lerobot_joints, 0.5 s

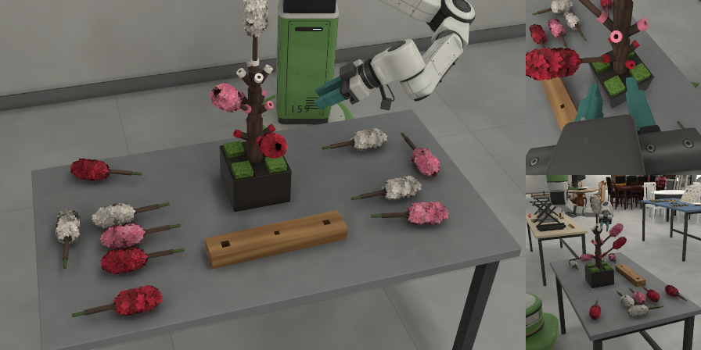R joints -85 68 101 115 -119 -74 70, 634 -18 1042, -17 -79 -58, -98 13 12, 32. Torso joints 479. Base. Camera 2104 -192 2005, -77 2 -63, 1 100 1
{"j1.pos": -85.1, "j2.pos": 68.2, "j3.pos": 100.5, "j4.pos": 115.0, "j5.pos": -118.7, "j6.pos": -74.3, "j7.pos": 69.7, "grip.pos": 34, "t1.pos": 478.9, "forward.pos": 0.0, "left.pos": 0.0, "turn_left.pos": 0.0}

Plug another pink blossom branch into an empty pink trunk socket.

{"j1.pos": -84.6, "j2.pos": 71.5, "j3.pos": 105.3, "j4.pos": 101.8, "j5.pos": -108.4, "j6.pos": -75.5, "j7.pos": 76.5, "grip.pos": 34, "t1.pos": 478.7, "forward.pos": -0.1, "left.pos": 0.0, "turn_left.pos": 0.0}
